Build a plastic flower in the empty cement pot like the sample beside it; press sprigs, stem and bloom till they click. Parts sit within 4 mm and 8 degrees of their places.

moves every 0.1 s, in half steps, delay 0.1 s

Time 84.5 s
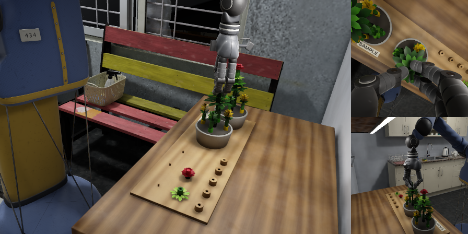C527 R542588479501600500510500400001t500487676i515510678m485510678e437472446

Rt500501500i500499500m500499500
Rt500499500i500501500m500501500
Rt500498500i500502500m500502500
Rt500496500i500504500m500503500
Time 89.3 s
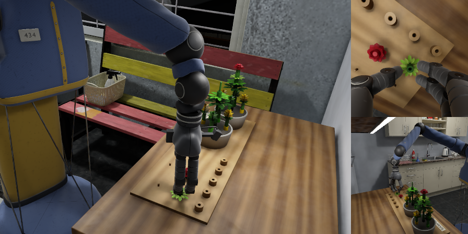C527 R514627406501600500510500400026t500475677i515523678m485523679e414489399

R499512504
R499504502
R499500502
Rt500505500i500496500m500494500
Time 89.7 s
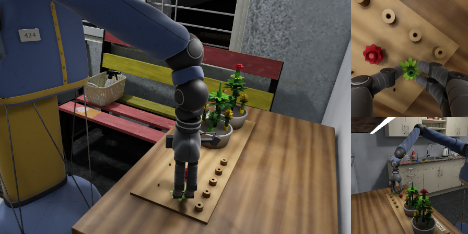C527 R514630406501600500510500400026t500475677i515523678m485523679e415491398

Rt500506500i500495500
Ri500495500m500494500
Rt500506500i500495500m500494500
Rt500505500i500495500m500494500
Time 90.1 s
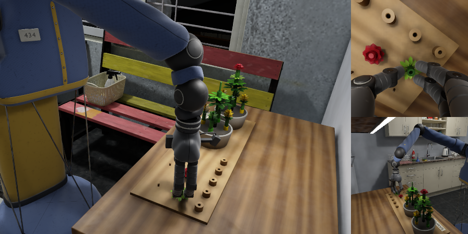C527 R514630406501600500510500400016t500480677i515519678m485518679e415491398

Rt500501500i500495500m500494500
Ri500495500m500494500
Ri500495500m500494499
Rt500502499i500499500m500499500
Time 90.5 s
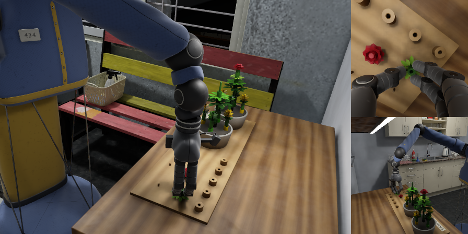C527 R514630406501600500510499400008t500482677i515514678m485511678e415491399

Rt500506498i500499499m500499499
Rt500507498i500499499m500498499
Ri500498499
Rm500498499
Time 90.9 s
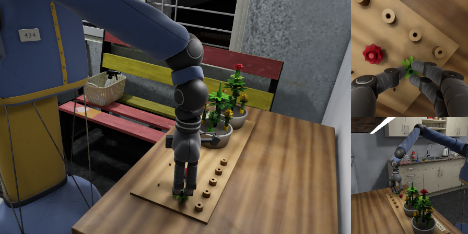C527 R514630406501600500510500400007t500482677i515513678m485509678e415491398

hold
hold
R500480503
R501460506i500497499m500498499
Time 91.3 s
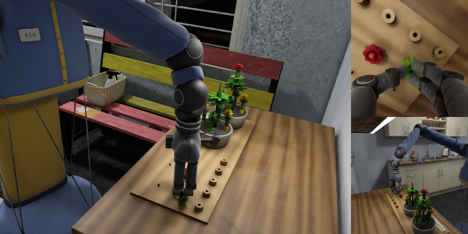C527 R514630406501600500510500400003t500485676i515513678m485508677e415491398

R507446525t500503499
R513442547
R520438564e519468538
R523438574
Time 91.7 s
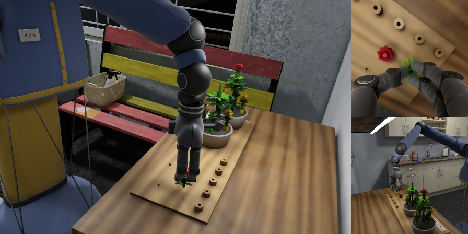C527 R516620411501600500510500400002t500486676i515512678m485508677e414485402

R524436579
R524436576
R524434576
R524436576
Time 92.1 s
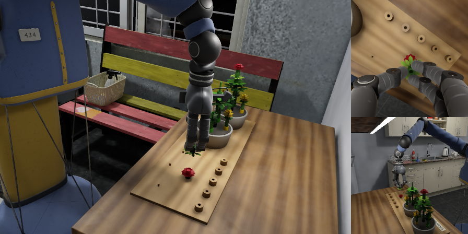C527 R521606428501600499510499400002t500486676i515512678m485508677e418477411

R525436578
R525436578
R524436576
R524436576
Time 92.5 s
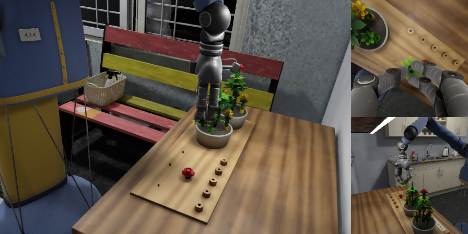C527 R527592444501600499509499400002t500486676i515512678m485508677e422470422

R524436576
R525438575
R521446567
R516456553
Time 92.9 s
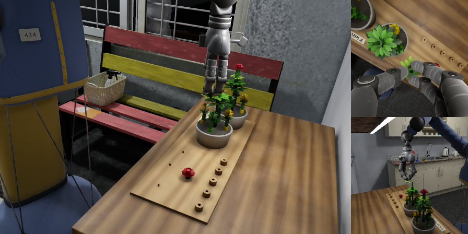C527 R532579461501600500510499400002t500486676i515512678m485508677e425464434

R510468537
R506480522
R502492511
hold
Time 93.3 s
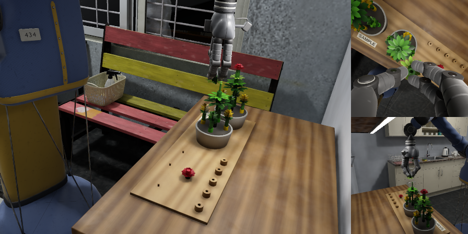C527 R535571469501600500510499400002t500486676i515512678m485508677e427461441

R499498502
hold
hold
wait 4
R510498520
